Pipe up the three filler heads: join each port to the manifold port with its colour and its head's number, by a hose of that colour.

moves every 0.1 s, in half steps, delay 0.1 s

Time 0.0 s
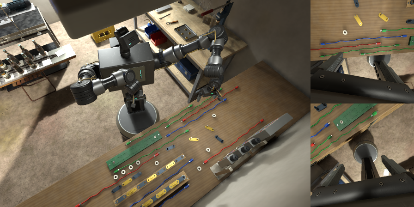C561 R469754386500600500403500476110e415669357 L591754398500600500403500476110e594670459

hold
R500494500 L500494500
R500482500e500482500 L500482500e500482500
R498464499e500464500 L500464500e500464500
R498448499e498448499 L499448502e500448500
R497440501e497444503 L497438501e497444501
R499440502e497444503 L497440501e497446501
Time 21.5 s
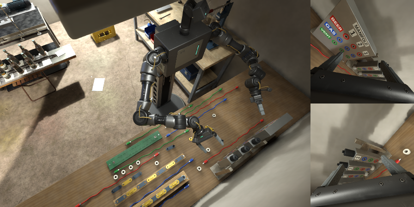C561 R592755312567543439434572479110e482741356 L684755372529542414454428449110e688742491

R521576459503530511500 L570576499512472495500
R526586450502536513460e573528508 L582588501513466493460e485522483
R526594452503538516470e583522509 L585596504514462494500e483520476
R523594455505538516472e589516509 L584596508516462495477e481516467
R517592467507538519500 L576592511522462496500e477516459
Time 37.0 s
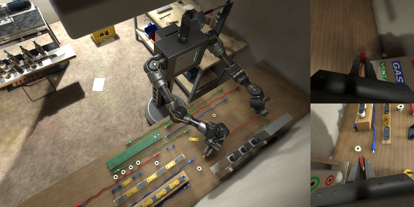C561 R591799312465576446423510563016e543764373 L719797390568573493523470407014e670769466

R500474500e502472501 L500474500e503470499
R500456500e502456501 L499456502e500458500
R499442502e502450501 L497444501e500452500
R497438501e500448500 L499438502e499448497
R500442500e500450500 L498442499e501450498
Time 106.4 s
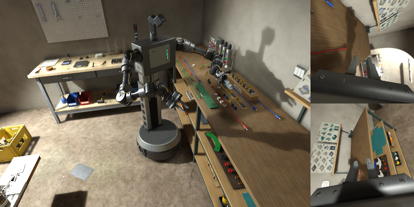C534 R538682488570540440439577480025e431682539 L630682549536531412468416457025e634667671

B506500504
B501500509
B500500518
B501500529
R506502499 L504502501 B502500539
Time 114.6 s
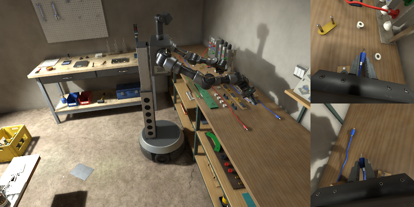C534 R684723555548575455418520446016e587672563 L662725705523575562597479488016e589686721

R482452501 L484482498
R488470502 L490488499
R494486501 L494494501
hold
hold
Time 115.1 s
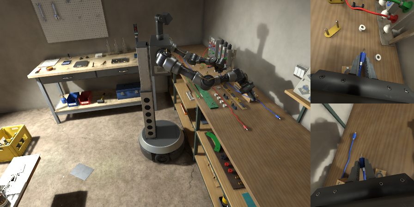C534 R681715556549575455418521446016e585672560 L659722705523575562597479489016e589688722

hold
R500494500e504488499 L500494500
R500482500e504474499 L500482500e500484498
R500464500e502460500 L500464500e500468498
R500448500e500454500 L498448500e500456498
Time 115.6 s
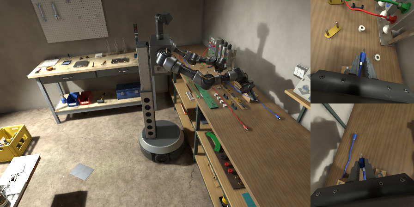C534 R681713556549575454418521446016e585670560 L659720705523575562597479489016e589687722

R498440500e500450502 L498442500e500452500
R498444500e500452502 L498446500e500452500
R500450500e500452500 L500452500e500452500
R500464500e498456500 L500464500e498456500
R500478500e498468500 L500478500e498468500
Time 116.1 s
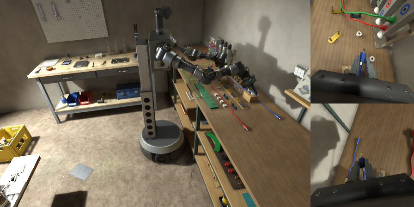C534 R681701556549575455418521446016e586659560 L659708705523575562597479489016e589676722

Le498484500
hold
hold
hold
hold
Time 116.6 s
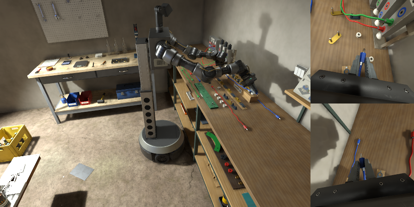C534 R681699556548575455418521446016e585655560 L659707705523575562597479489016e589672722

R502488516503494495500 L515488508499510490500
R507480531507488491500 L532476513495520479500
R510474543510484486500 L545468518494526471500
R509472545510484486500 L545466518494526471500
R509472545512484486500 L545466518494526471500
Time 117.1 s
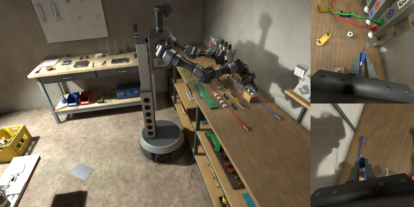C534 R682696561556573461423528442016e584656559 L665702707540572557592467478016e589673729

R509472545512484486500 L543464516492526471500
R507472547512482484500 L541464514492528471500
R503472550512482484500 L535462515492528473500
R498468553512482484500e485508482 L529462516492530473500
R494468553512482484500 L522458515492530473500
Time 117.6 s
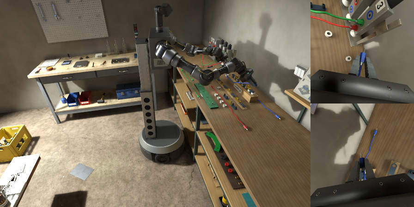C534 R684689572569569476436542436016e581659556 L674694710566563541575446463016e588672744

R488468558512480484500 L516460514492532475500
R483468561514480482500 L510458513492532475500
R479464562514480482500 L502458512491532479500e477488578
R473466565514480482500 L496456513491532479500e473486579
R467464567514478482500 L490454512491534481500e467490578
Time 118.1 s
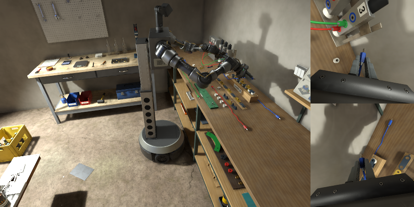C534 R680682586580560494453556432016e577663552 L677685713584550518552430451016e584670762

R463466568514478482500 L484456513491534481500e463492576
R462462570515478480500 L481454511491536481500
R463464568515478482500 L481452511491534481500
R466468560512480484500 L481460509492530485500
R474474546508484489500e484510490 L485468508494524489500
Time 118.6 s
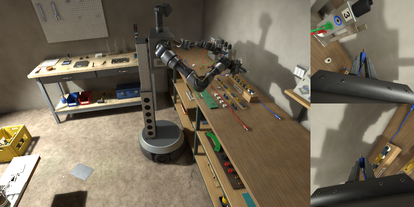C534 R672673602587547515474569433016e571668548 L673674716592537491526421445016e576668779

R484486527505492493500e491504493 L490482503497514492500
hold
L500500498
hold
hold
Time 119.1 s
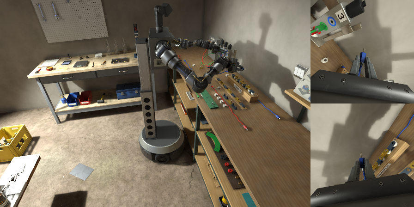C534 R669671607588543521480572434016e569669547 L672671717593533482518419445016e572666785

hold
R500498502
hold
hold
B500500499
B499500494
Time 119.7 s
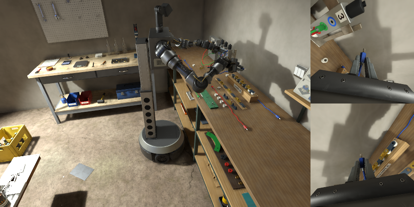C534 R670671607588543521480572434016e569669547 L672671717593533482518419445016e572666785

B498500487
B497500478
R497500496 L499498496 B496500471
R497500494 B495500464
B494500457
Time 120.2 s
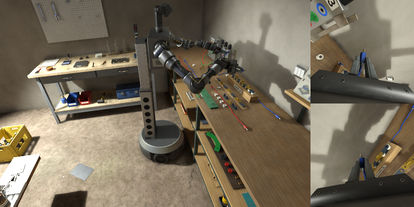C534 R665671597589543516477572435016e561669543 L673671707592533477515419444016e577666780

B494500450
L498498498 B493500445
R498500498 B492500439
L499500496 B491501434
B490501428
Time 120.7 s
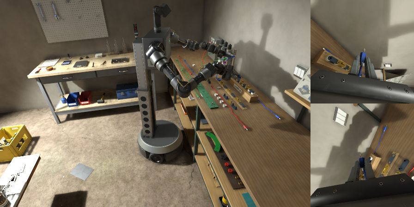C534 R647671567590543500465572440016e535669533 L674671674586533461505419442016e593666763

R498498498 B489501424
B489501420
R498498500500500498500 L498498500 B489501418
R498498500 L498498500500502500500 B489501415
B488501412
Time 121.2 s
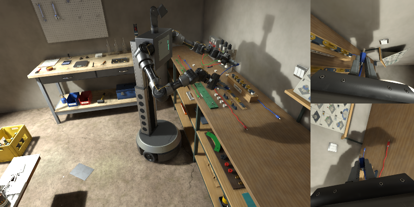C534 R609671530587543475451572451016e492669527 L664671625573533440489419443016e610666733

L498498500 B488501411
B488501411
B488501410
B487501409
B488501412
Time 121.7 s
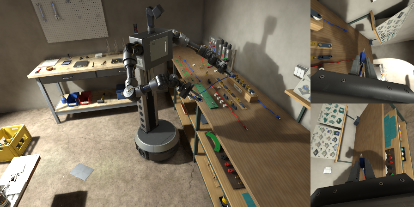C534 R554671500575542449438572469016e442669535 L637671573549533419472419449016e619666693

B488501413
B489501415
B489501418
B489501422
B490501425
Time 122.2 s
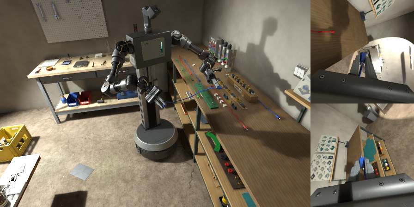C534 R495671490556542429432572489016e399669556 L596671535523533408458419460016e616666654

B490501430
R502500502 B491501435
L502500502 B492501441
B493501447
L504500501 B494501453
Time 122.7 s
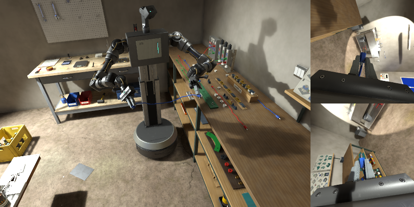C534 R448671495537542417431572506016e371669583 L556671514500533406449419472016e604666625

B494500459
R502498500 B496500466
L502500502 B496500473
R504498499 B498500480
B498500488
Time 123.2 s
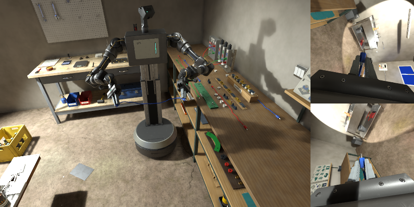C534 R423671503526542413433572515016e358669600 L533671507487533407446419479016e595666610

R504500499 L504500501500498500500
B494500499
B485500500
B472500501
B462500502
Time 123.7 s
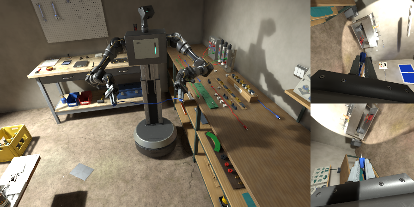C534 R419672506524543413433572517016e356669606 L529672507485534407445419479016e594666610

B453500502
B445500502
B438500502
B433500502
B429500501
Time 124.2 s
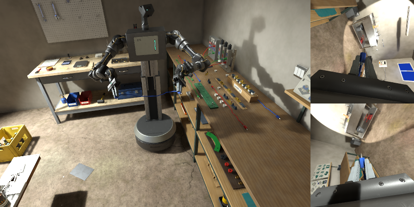C534 R419671531524542413433572517016e356669630 L529671533486533407445419479016e594666635

B428500501
B429500501
L500500498 B431500501
B435500501
B441500501
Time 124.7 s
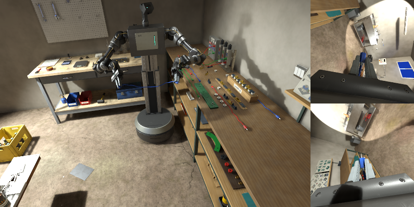C534 R419671568524542413433572516016e356669666 L529671570486533407445419479016e593666672

B448500500
B456500500
B466500500
B476500500
B487500500
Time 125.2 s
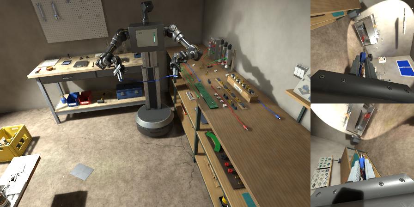C534 R419670593524542413433572516016e355669691 L529670596486533407446419480016e593666697

B497500502
B501500506
B501500512
B501500520
R503496506 L503496506 B501500528
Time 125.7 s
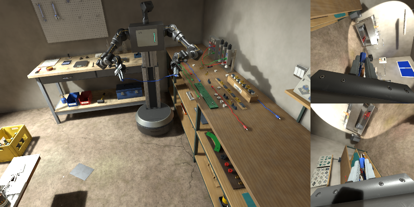C534 R422672594526542413433572515016e357669692 L532671598488533407446419478016e594666703

R505496503 B502500535
L504500501 B502500541
B503500548
R502502498 L502502500 B502500554
B503500559
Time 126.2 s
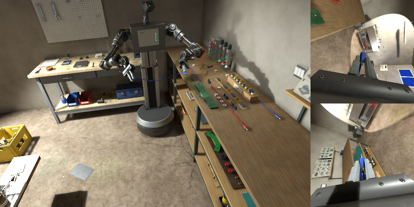C534 R446671589537542417431572506016e369669677 L555671608500533406449419471016e603666719

R503498504 B503500564
L503498504 B503500569
R502500500 B503500574
R502500500500498500500 B504500579
R502498502 B504500581
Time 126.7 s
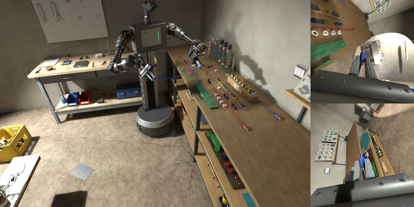C534 R491671587555542428432572490016e395669655 L592671630522533408457419460016e613666750

B504500584
B504500586
B504500588
B504500590
B505501592
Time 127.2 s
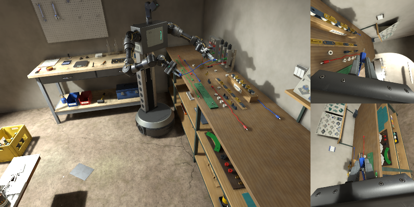C534 R546671599574542448438572470016e435669636 L630671671548533419471419450016e615666791

B505500591
L500500502 B505500591
B504500588
B504500588
B504501586
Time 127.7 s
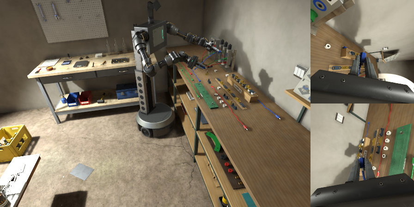C534 R599671630587542474450572452016e482669630 L656671725571533438488419443016e603666834

B504501583
B504500578
B504500575
B503500571
L498498498 B503500567
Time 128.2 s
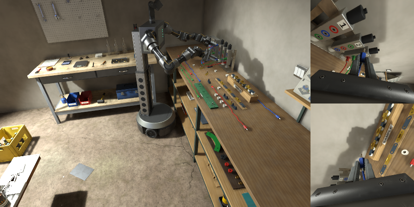C534 R636671672591542500466572440016e523669637 L663671778586533461505419442016e582666868

B503500561
R498498498 L500498498 B503500555
B502500550
B502500544
R498500498 B502500537
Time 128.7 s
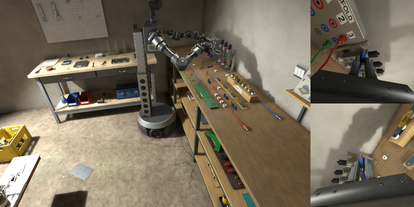C534 R654671707588542519480572434016e552669650 L659671817592533480517419444016e560666887

R498500498 L498498498 B502500530
B501500524
L499500496 B501500516
R499500496 L501500496 B501500509
hold
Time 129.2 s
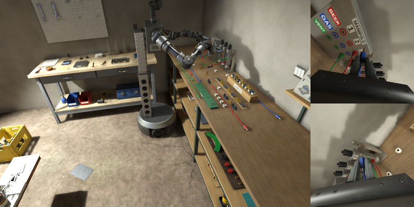C534 R660671726586542528487572432016e564669658 L653671836594533490523419446016e548666895

R499500496
hold
hold
R498498500500502500500
hold
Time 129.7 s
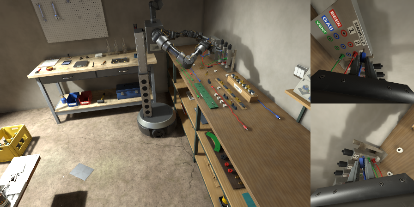C534 R661671726586542529487572432016e565669658 L653671836594533490523419446016e548666895

hold
R500500500
hold
hold
R509500509495490509500 L503500504494510501500
R519502517490480516500 L505502509488520500500
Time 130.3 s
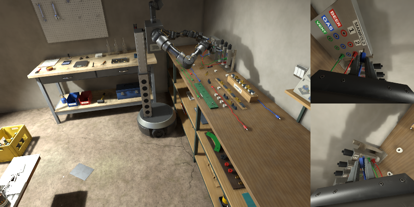C534 R661671726586542528486572432016e565669658 L654671836594533490523419446016e548666895

R526502523485474522500 L506506515482528501500
R524506527483472525500 L507510517480530503500
R524506527485472524500 L506514513481530505500
R522510525485472524500 L507522509481528507500
R522512523485474524500 L511538504481528511500
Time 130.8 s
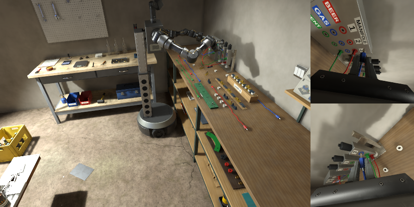C534 R666672732570560539490562422016e576659665 L655673839588532466514412454016e544664900

R520516525485474524500 L514554502480528517500
R520520527487476522500 L518570499481526521500
R518526530487476520500 L519580493481524525500
R516530528488480516500 L520582483485520522500
R514534526492484513500 L519574475487516520500
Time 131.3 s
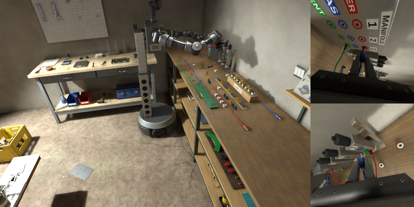C534 R671677738550575544497552415016e586645677 L659688839574537443519408465016e547664898

R514540526495490509500 L519558463492510513500e540500458
R512542527497494505500 L520544457495506509500
R512544525 L519532453
R509538519 L516524455
R506526513 L512512470
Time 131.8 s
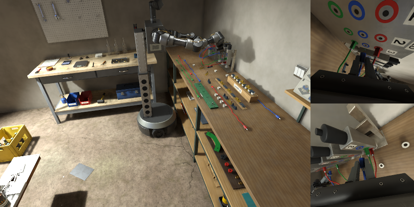C534 R674687744542579544500549413016e590641688 L664700830566540436525408469016e556665888

hold
L500500498
hold
hold
hold
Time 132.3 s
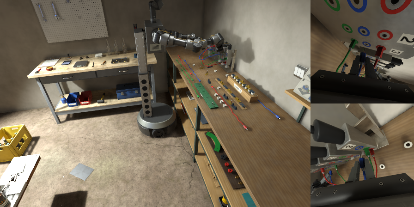C534 R675689745543579544500549413016e590642690 L665701827567540437525408468016e557666885

hold
hold
hold
hold
hold
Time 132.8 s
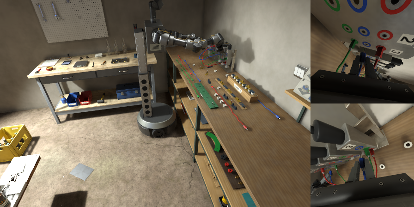C534 R675689745543579544500549413016e590642690 L665701827567540437525408468016e557666885

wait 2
R508504501502500486500 L508504501502500484500
R514508502504500473500 L515506504504500469500
R516512502504500469500 L519510503505500465500
R516506500504500473500 L519504503504500471500
R514504500502500484500 L516502502
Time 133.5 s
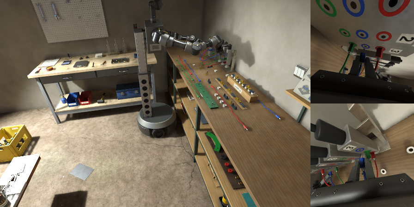C534 R677690745552572545506550413016e587649685 L667702828571531437511406467016e556670884

R514504502 L516502502
R519500505 L521500503
R521502505 L521500503
R516502502 L518500501
L512500502500498500500
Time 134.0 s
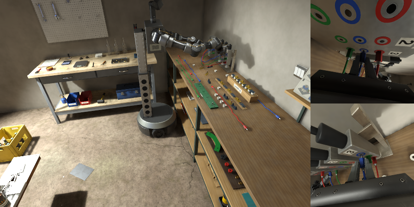C534 R681691746557568546510550414016e587651686 L670702828573526437505406466016e558669880

L510502501
R508502499502502498500
hold
hold
hold
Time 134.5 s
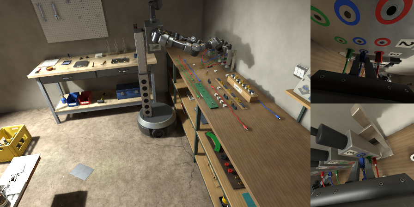C534 R681691746557568546510550414016e587651686 L671702828573526437505406466016e559669879

hold
hold
R518504499 L521504503500496500500
R528506500500502498500 L529506506
R538508500 L538508509500494500500
R547512501499506496500 L548508509
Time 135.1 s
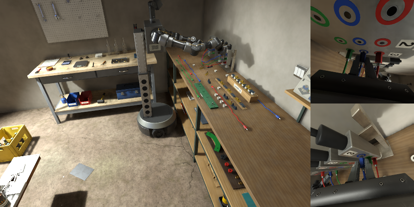C534 R682691746557568546510550414016e587650688 L671702828573526437504406466016e560669878

R549514503501506496500 L554512512500490500500
R555516502 L554514512
R555516502 L556514512
R551514501 L554514512
R535510501 L540510508502492498500
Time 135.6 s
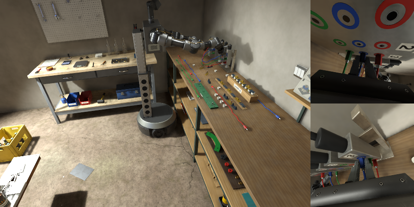C534 R683691746557568546510550414016e589647693 L672702828573526436505406467016e564666874

R516506500500504498500 L525506504502494498500
R502502500500500500500 L510502501502496500500
R492498499500498502500 L500500498502498500500
R490498499 L500498498
L500498498
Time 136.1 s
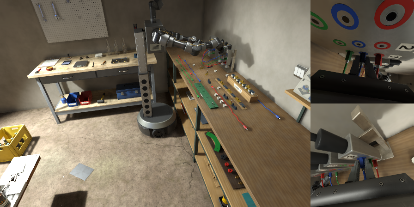C534 R683691746558568546510550414016e588650688 L672702828572527436505406466016e560668878

hold
hold
R490498499500500502510 L500498498500500498510
R490498499500500502509 L500498498500500498509
hold
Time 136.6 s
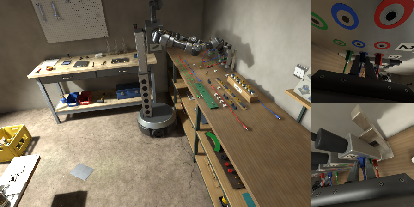C534 R683691746557568546510550414025e587650688 L672702828573526437504406466019e560669879

hold
R498500498 L496500503
R487490492 L478498513500500502500
R469476482e487506455 L458490528e459504554
R457458470500502498500e483504440 L442476547502500500500
